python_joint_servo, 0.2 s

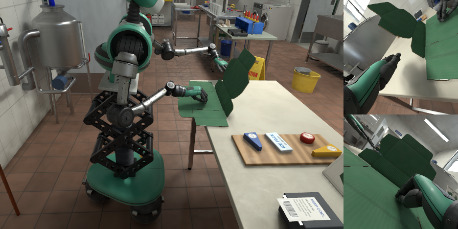R joints -5 23 -40 126 -52 -47 61, 440 -47 798, 62 6 -78, 78 7 62, 0, tips 11 48 121, 21 46 124, 4 53 128, -12 48 121, -28 49 109. L joints 53 31 -12 52 83 -80 -77, 627 294 812, 12 -26 -96, -42 86 -29, 30, tips 55 -104 74, 27 -143 97, 4 -153 102, -18 -144 98, -40 -122 85. Torso joints 215. Base. Camera 153 -1278 1402, 8 87 -49, 100 -7 3
right.servo_j([-0.090, 0.397, -0.705, 2.199, -0.905, -0.825, 1.068])
right.gripper.move(0.000)
right.move_thumb(0.011, 0.048, 0.121)
right.move_index(0.021, 0.046, 0.124)
right.move_middle(0.004, 0.053, 0.128)
right.move_ring(-0.012, 0.048, 0.121)
right.move_little(-0.028, 0.049, 0.109)
left.servo_j([0.922, 0.546, -0.218, 0.899, 1.455, -1.401, -1.336])
left.gripper.move(0.030)
left.move_thumb(0.055, -0.104, 0.074)
left.move_index(0.027, -0.143, 0.097)
left.move_middle(0.004, -0.153, 0.102)
left.move_ring(-0.018, -0.144, 0.098)
left.move_little(-0.040, -0.122, 0.085)
torso.move(0.215)
base.move(0.000, 0.000, 0.000)

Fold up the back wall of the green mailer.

right.servo_j([-0.042, 0.449, -0.684, 2.286, -0.698, -0.899, 0.931])
right.gripper.move(0.009)
right.move_thumb(0.015, 0.030, 0.125)
right.move_index(0.022, 0.062, 0.127)
right.move_middle(0.004, 0.066, 0.128)
right.move_ring(-0.013, 0.065, 0.123)
right.move_little(-0.030, 0.064, 0.111)
left.servo_j([0.836, 0.608, -0.214, 1.063, 1.485, -1.344, -1.210])
left.move_index(0.027, -0.144, 0.097)
